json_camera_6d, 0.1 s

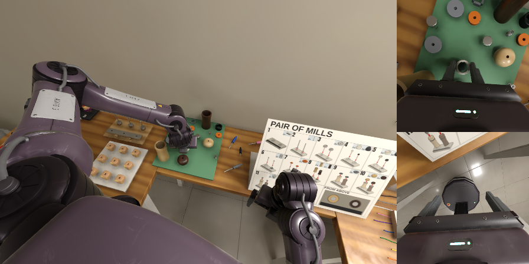R 222 264 545, 0 65 76, 84 41 -36, 110. L -60 64 781, 1 24 97, 100 1 -1, 34. Base. Head 33 49. Camera 676, 0 -65 -76
{"right": {"position": [0.222, 0.264, 0.545], "rotation": [0.547, -0.634, 0.547, 0.837, 0.414, -0.358], "gripper": 0.110}, "left": {"position": [-0.060, 0.064, 0.781], "rotation": [0.013, -0.972, 0.236, 1.000, 0.011, -0.010], "gripper": 0.034}, "base": [0.000, 0.000, 0.000], "head": [0.579, 0.858]}

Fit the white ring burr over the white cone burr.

{"right": {"position": [0.222, 0.264, 0.545], "rotation": [0.547, -0.634, 0.546, 0.837, 0.414, -0.358], "gripper": 0.110}, "left": {"position": [-0.056, 0.042, 0.766], "rotation": [0.013, -0.972, 0.236, 1.000, 0.011, -0.009], "gripper": 0.030}, "base": [0.000, 0.000, 0.000], "head": [0.578, 0.859]}
